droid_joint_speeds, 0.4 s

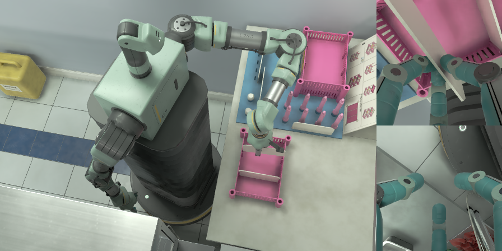R joints -26 11 -8 38 -141 18 118, -71 -290 479, -3 7 -100, 89 46 0, 40, tips 0 -28 147, 24 14 147, -24 14 147. L joints 84 26 -102 117 -135 96 -10, 415 81 992, 7 1 -100, 27 -96 1, 0, tips 0 10 147, 6 -5 146, -6 -4 147. Torso joints 502. Base. Camera 525 -447 2428, -25 31 -92, 88 47 -8

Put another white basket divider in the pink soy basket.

[0.00, 0.00, 0.00, 0.00, 0.00, 0.00, 0.00, 0.72, 0.000, 0.000, 0.000, 0.000, 0.000, 0.000, 0.000, 0.000, 0.000, -0.04, -0.01, -0.02, -0.02, -0.04, -0.03, 0.01, 1.00, 0.000, 0.000, 0.000, 0.000, 0.000, 0.000, 0.000, 0.000, 0.000, 0.000, 0.000, 0.000, 0.000]
